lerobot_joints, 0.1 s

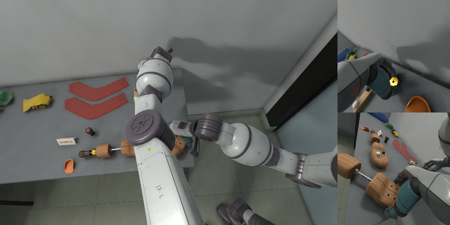R joints 19 17 -23 131 5 -84 16, 509 -76 28, 0 0 -100, 97 26 0, 77, tips 21 7 153, 29 105 154, 6 104 155. L joints 90 -15 -85 31 31 -66 82, 913 -212 20, 2 0 -100, -93 -38 -2, 27, tips 22 -36 152, 33 -82 154, 9 -84 154. Torso joints 480. Base. Camera 282 110 813, 41 -27 -87, -67 -74 -8
{"right_j1.pos": 19.0, "right_j2.pos": 16.9, "right_j3.pos": -23.2, "right_j4.pos": 131.0, "right_j5.pos": 4.8, "right_j6.pos": -84.0, "right_j7.pos": 15.8, "right_grip.pos": 65, "right_thumb_x.pos": 21.1, "right_thumb_y.pos": 6.9, "right_thumb_z.pos": 153.5, "right_index_x.pos": 29.3, "right_index_y.pos": 104.6, "right_index_z.pos": 154.5, "right_middle_x.pos": 5.6, "right_middle_y.pos": 103.6, "right_middle_z.pos": 154.6, "left_j1.pos": 90.4, "left_j2.pos": -15.0, "left_j3.pos": -85.4, "left_j4.pos": 30.6, "left_j5.pos": 30.7, "left_j6.pos": -66.5, "left_j7.pos": 82.1, "left_grip.pos": 23, "left_thumb_x.pos": 21.7, "left_thumb_y.pos": -35.8, "left_thumb_z.pos": 152.2, "left_index_x.pos": 33.2, "left_index_y.pos": -82.3, "left_index_z.pos": 154.0, "left_middle_x.pos": 9.0, "left_middle_y.pos": -83.6, "left_middle_z.pos": 153.8, "t1.pos": 479.6, "forward.pos": 0.0, "left.pos": 0.0, "turn_left.pos": 0.0}

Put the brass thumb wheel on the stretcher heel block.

{"right_j1.pos": 19.0, "right_j2.pos": 16.8, "right_j3.pos": -23.3, "right_j4.pos": 131.0, "right_j5.pos": 4.8, "right_j6.pos": -83.9, "right_j7.pos": 15.8, "right_grip.pos": 52, "right_thumb_x.pos": 23.1, "right_thumb_y.pos": 38.4, "right_thumb_z.pos": 150.6, "right_index_x.pos": 29.8, "right_index_y.pos": 85.7, "right_index_z.pos": 152.9, "right_middle_x.pos": 6.3, "right_middle_y.pos": 91.5, "right_middle_z.pos": 153.2, "left_j1.pos": 90.7, "left_j2.pos": -13.2, "left_j3.pos": -85.2, "left_j4.pos": 34.2, "left_j5.pos": 30.6, "left_j6.pos": -68.3, "left_j7.pos": 82.7, "left_grip.pos": 10, "left_thumb_x.pos": 22.7, "left_thumb_y.pos": -54.8, "left_thumb_z.pos": 147.2, "left_index_x.pos": 32.2, "left_index_y.pos": -73.3, "left_index_z.pos": 152.0, "left_middle_x.pos": 9.0, "left_middle_y.pos": -73.8, "left_middle_z.pos": 150.7, "t1.pos": 479.3, "forward.pos": 0.1, "left.pos": 0.1, "turn_left.pos": 0.0}
